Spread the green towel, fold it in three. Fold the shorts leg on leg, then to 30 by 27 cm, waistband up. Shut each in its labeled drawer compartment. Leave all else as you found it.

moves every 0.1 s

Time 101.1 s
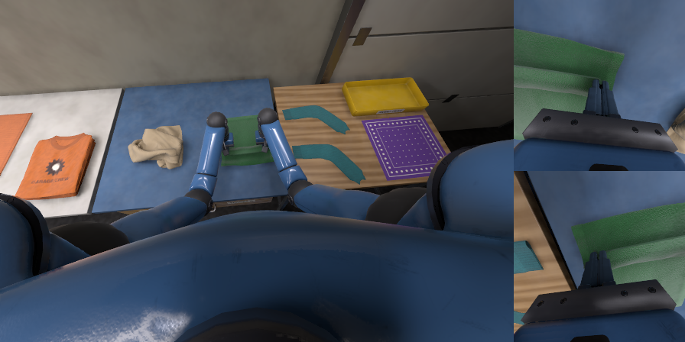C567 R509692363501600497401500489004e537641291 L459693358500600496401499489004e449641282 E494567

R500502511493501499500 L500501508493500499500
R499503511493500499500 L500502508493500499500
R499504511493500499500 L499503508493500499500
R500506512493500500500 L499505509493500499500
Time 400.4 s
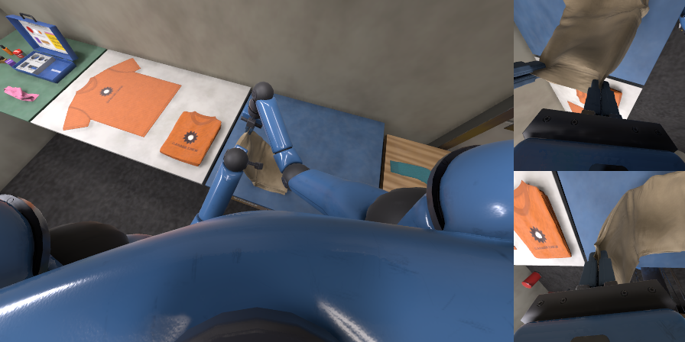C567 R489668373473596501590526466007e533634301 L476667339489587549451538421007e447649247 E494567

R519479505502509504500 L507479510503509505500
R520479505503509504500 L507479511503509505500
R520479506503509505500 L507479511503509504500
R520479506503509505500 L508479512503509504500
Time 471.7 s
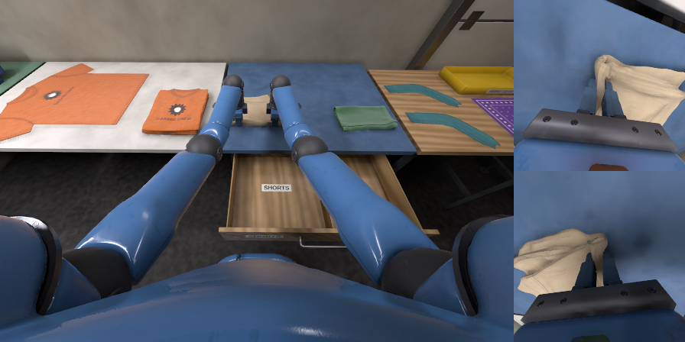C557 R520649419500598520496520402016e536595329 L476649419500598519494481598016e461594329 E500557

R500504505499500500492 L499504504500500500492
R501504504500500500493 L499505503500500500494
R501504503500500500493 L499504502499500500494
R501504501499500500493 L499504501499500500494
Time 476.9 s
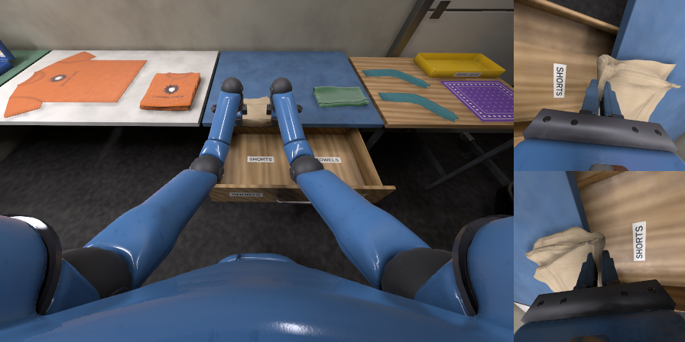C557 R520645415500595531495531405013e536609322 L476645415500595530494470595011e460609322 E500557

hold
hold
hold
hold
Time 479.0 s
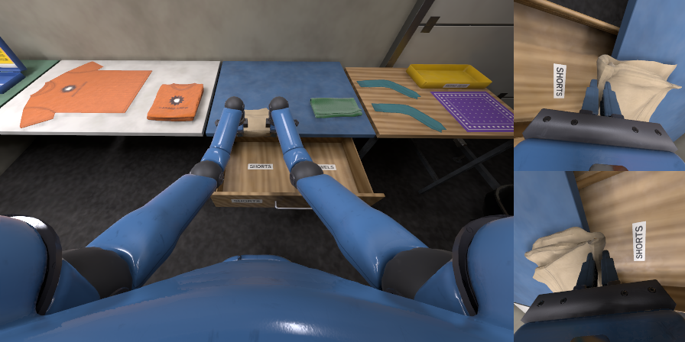C557 R520664415500595530495530405013e537613319 L476664415500595530494470595011e460613319 E500557

hold
hold
L500498500
hold
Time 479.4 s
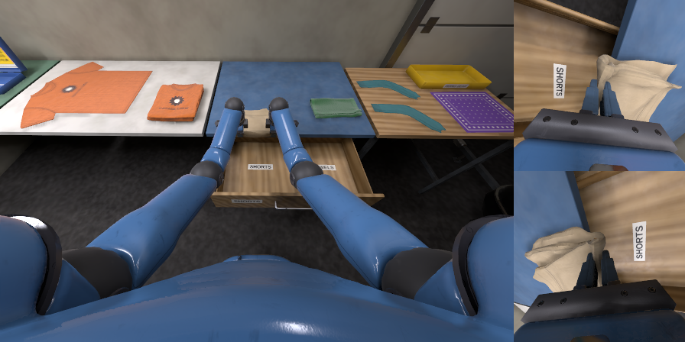C557 R520664415500595530495530405013e537613319 L476664415500595530494470595011e460613319 E500557

hold
hold
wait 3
R501500495 L500500495
R501501490 L501501490
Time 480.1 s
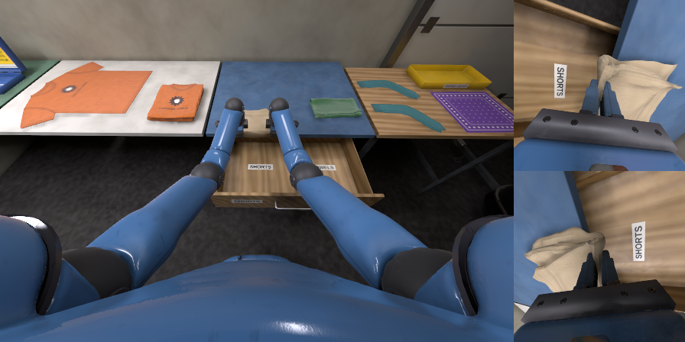C557 R520664414500595531495531405013e537614318 L476664413500595530494470595011e460614318 E500557

R501503485 L501502485
R502503482 L501503483
R502504481 L502505481
R501505482 L502505481
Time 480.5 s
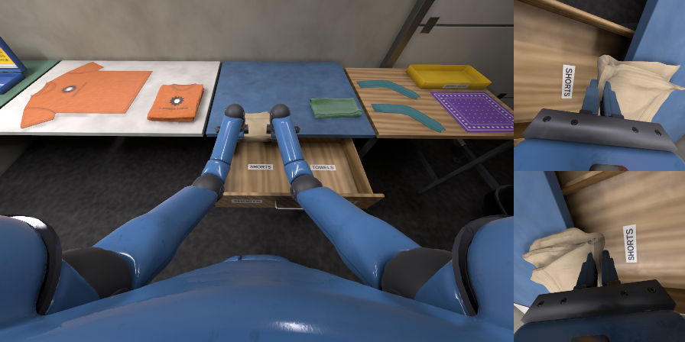C557 R521666407500595531495531405013e538622312 L477666407500595530494470595011e460622312 E500557

R501506482500500500500 L501506482500500500500
R501507482 L501506483
R502507482 L501507483
R502507483 L501507483
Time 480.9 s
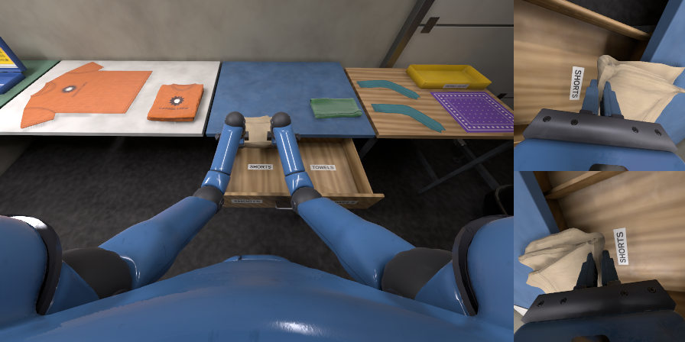C557 R521669399500595531495531405013e539629305 L477669399500595531494469595011e459629305 E500557

R501509484 L501508483
R501510484499500501500 L501510484
R501511484 L501511484
R501512484499500500500 L501511484499500500500
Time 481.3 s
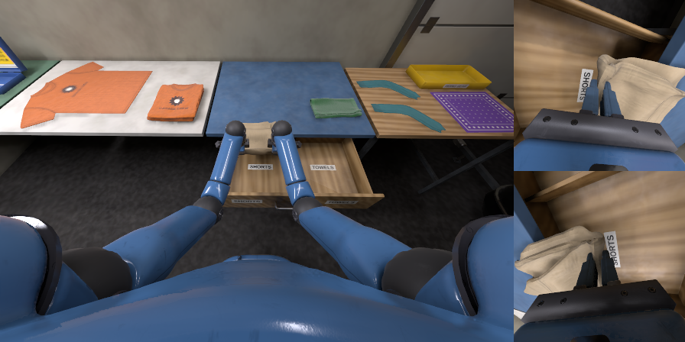C557 R522674391499595530495530405013e540634298 L478674391500595530494470595011e459634298 E500557

R501512485 L501512485
R501511485 L501512486
R501512485499500500500 L501513486499500500500
R501513486498500500500 L501513486498500500500
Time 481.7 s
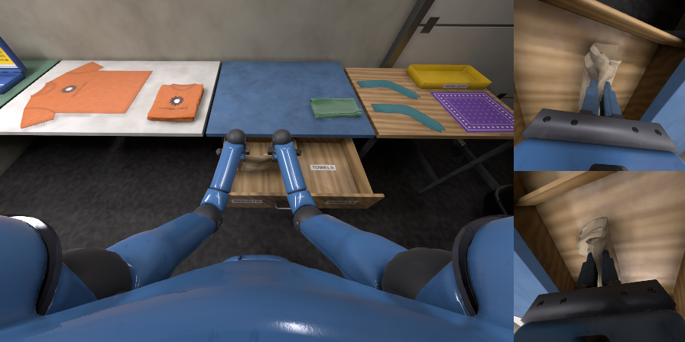C557 R522679385500596529495529404013e541639292 L478679386500596529494471596011e458638292 E500557

R501514487497500500500 L501513486497500500500
R501514487497500500500 L501513486497500500500
R500514487497500500500 L500515487497500500500
R500515487497500500500 L500515488497500500500
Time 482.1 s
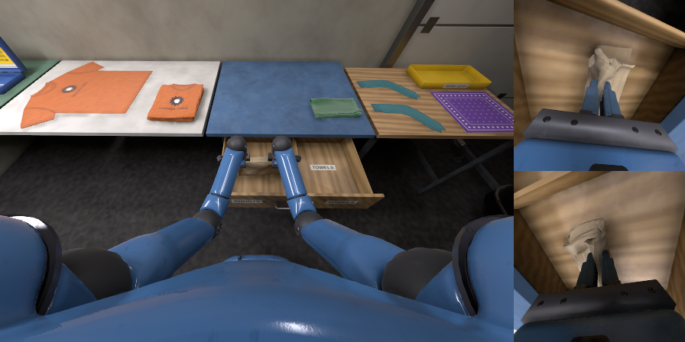C557 R523686379500597524495524403013e542641288 L479686379500597524494476597011e457640289 E500557

R500515487496500500500 L500515487496500500500
R500515487495500500500 L500515486496500500500
R500515487495500500500 L500515487495500500500
R500515487495500500500 L500515488495500500500
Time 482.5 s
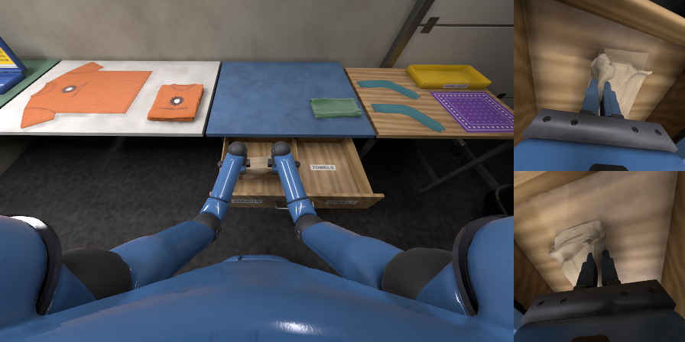C557 R523693373500598517495517402013e543642286 L479693373500598517494483598011e457642286 E500557

R500515487495500500500 L500515488495500500500
R500515488495500500500 L500516487495500500500
R500515489495500500500 L500515488495500500500
R500516489495500500500 L500516489494500500500
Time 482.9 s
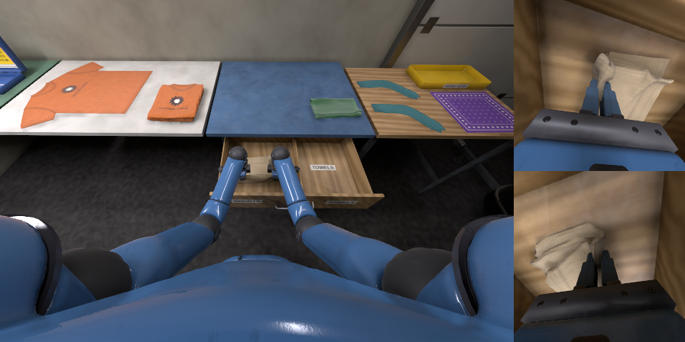C557 R523701368500600509495509401013e543643285 L479701368500600510494490599011e457642285 E500557

R500517490494500500500 L500516490494500500500
R500517491494500500500 L499516491494500500500
R500513493495500500500 L499514493495500500500
R500509495496500500500 L500510495496500500500
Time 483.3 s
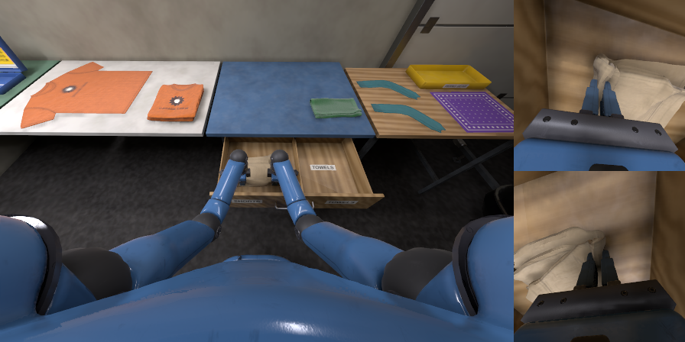C557 R523707364500600502495502400013e543642286 L479707364500600502494498600011e457641287 E500557

R500505497 L500505497
hold
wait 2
L500500500
hold
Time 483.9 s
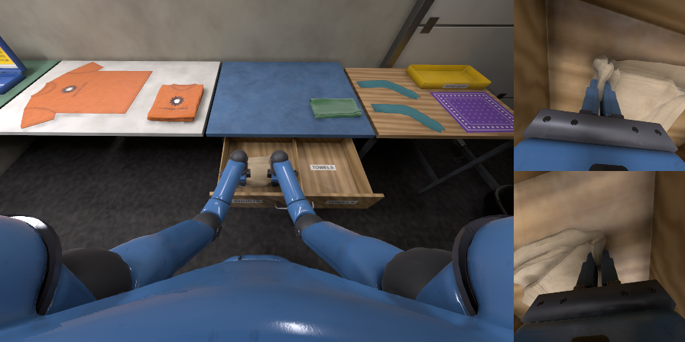C557 R523708364500600500495500400013e543642287 L479707364500600500494500600011e457641287 E500557

hold
hold
R500500500500500500521 L500501501500500500523
hold
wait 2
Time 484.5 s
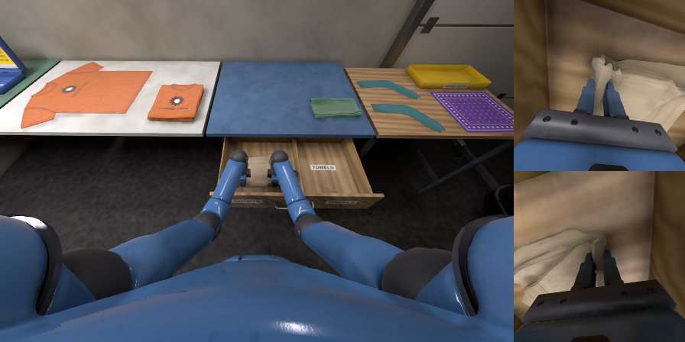C557 R523708364500600500495500400018e543642287 L479708364500600500495500600021e457641287 E500557

L500500500
hold
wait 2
R500499499 L500500499
R500498495498500500500 L499500495498500500500
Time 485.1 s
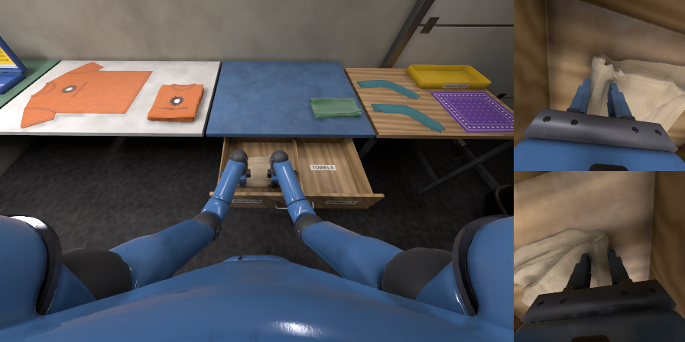C557 R523708363500600500495500400034e543642286 L479708364500600500495500600034e457641287 E500557

R500498490496499500500 L499499490496500500500
R500496486494499500500 L499497485494500500500
R500496483492500500500 L499497482492500500500
R500496482490500500500 L499497481490500500500
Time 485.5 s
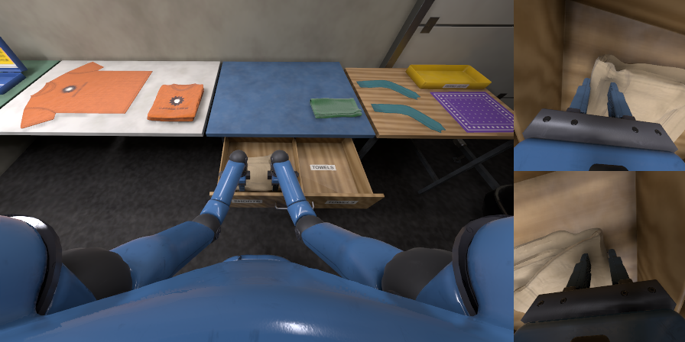C557 R523706358500600491495491401034e543642286 L479707358500600491495509599034e457642286 E500557

R500496484490500500500 L500496483489500500500
R500495488490500500500 L501495488490500500500
R500493492492500500500 L500493493493500500500
R500488497498500500500 L500488498498500500500
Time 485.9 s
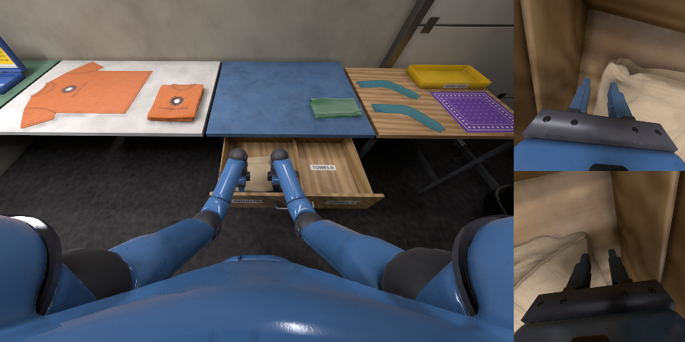C557 R523704352500597477495477403034e542641288 L478704352500597477495522597034e457640288 E500557

R500484501502500500500 L500484500501500500500
R500481501503500500500 L500481501502500500500
R500480502503500500500 L500480502503500500500
R500482503504500500500 L500481503504500500500
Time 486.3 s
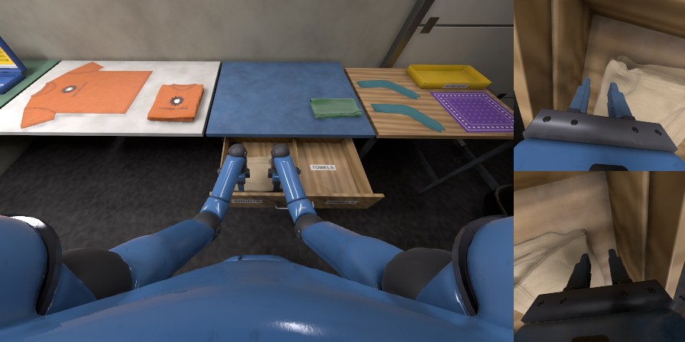C557 R523696353500598481495481402034e543642287 L478696353500598481495519598034e457641287 E500557

R500483503504500500500 L500483503505500500500
R500483503505500500500 L500483503506500500500
R500483504506500500500 L500483504506500500500
R500483504506500500500 L500483504506500500500
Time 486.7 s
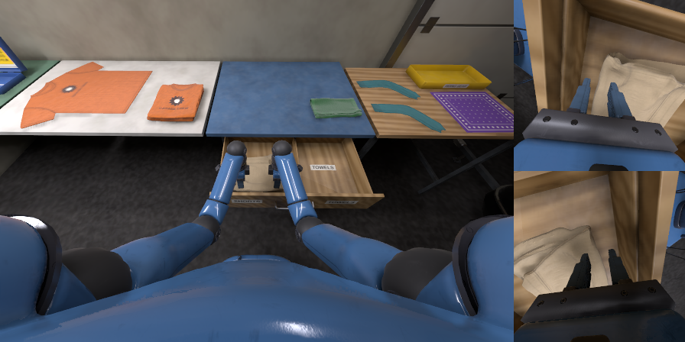C557 R523689354500599489495489401034e543643284 L478689354500599489494511599034e456643284 E500557

R500483504506500500500 L500483505506500500500
R500483505506500500500 L500483505506500500500
R500483506506500500500 L500483505505500500500
R500483506506500499500 L500484505505500500500
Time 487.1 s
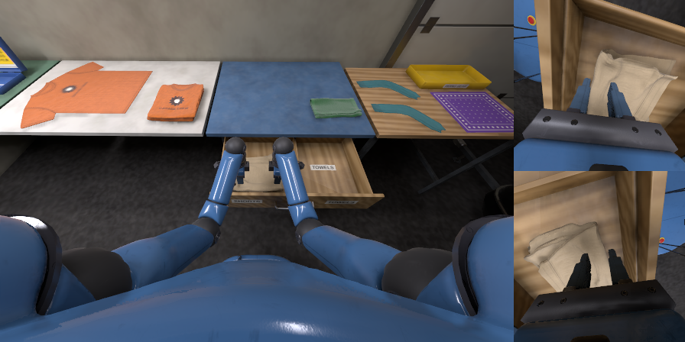C557 R523681357500600499495499400034e543644283 L479681356500600498494502600034e456643283 E500557

R500485505505500499500 L500485505505500500500
R500488504504500500500 L500488504505500500500
R500491503503500500500 L500492503
L500496501
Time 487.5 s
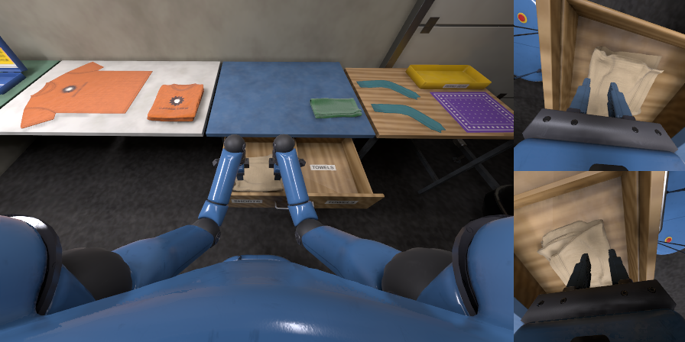C557 R523676358500600505495505400034e543644283 L479676358500600505494495600034e457643283 E500557

hold
hold
hold
L500500500 B503501500
B509502500
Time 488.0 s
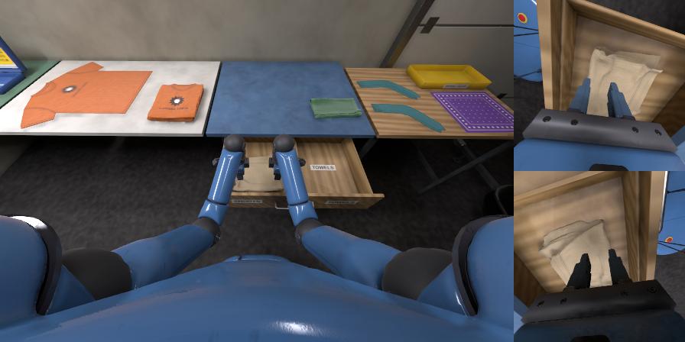C557 R523675358500600505495505400034e543644283 L478675358500600505494495600034e456643284 E500557

B516503500
L499501502500500500500 B522505499
B527506499
L500501501 B530507499
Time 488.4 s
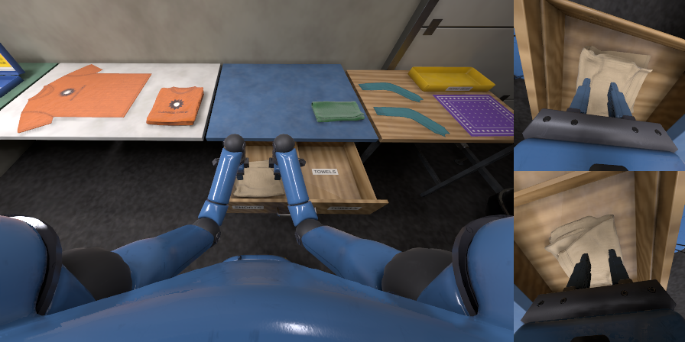C557 R523675359500600505495505400034e543644283 L478675358500600505494495600034e456643283 E500557

B532508500
B532508500
B530507499
B527506499
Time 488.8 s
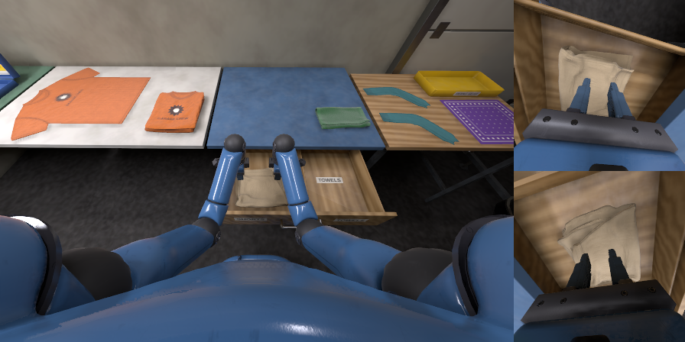C557 R523675358500600505495505400034e543644284 L479676358500600505494495600034e456643285 E500557

B523505500
B517504500
B511502500
hold
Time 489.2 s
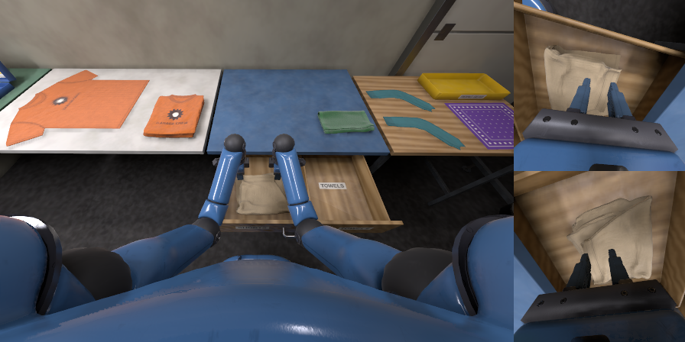C557 R523675358501600505495505400034e543644282 L479676358500600505494495600034e457643282 E500557

hold
hold
hold
hold
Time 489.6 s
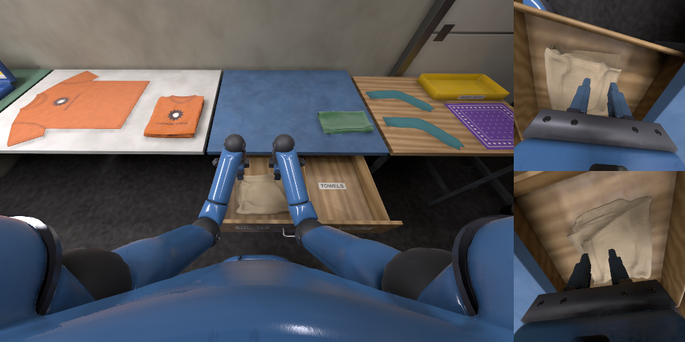C557 R523675359500600505495505400034e543644283 L478675359500600505494495600034e456643284 E500557

hold
L497503502500500501516
L494506502500499503500
L491509503499499504500
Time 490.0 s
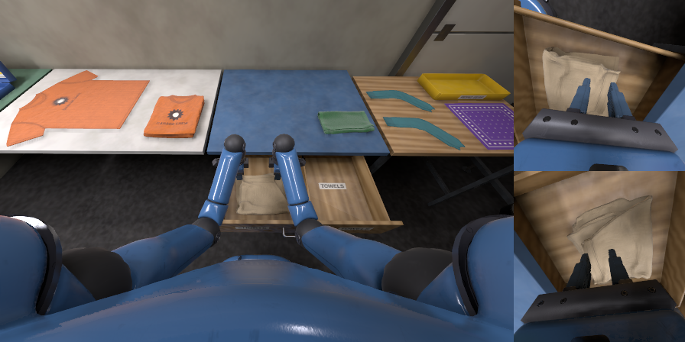C557 R523675358500600505495505400034e543644283 L477677359498600505494495600034e456643283 E500557

L489513505499499505500
L488514506499499505500
L489514505499499505500
L491515504499498506500
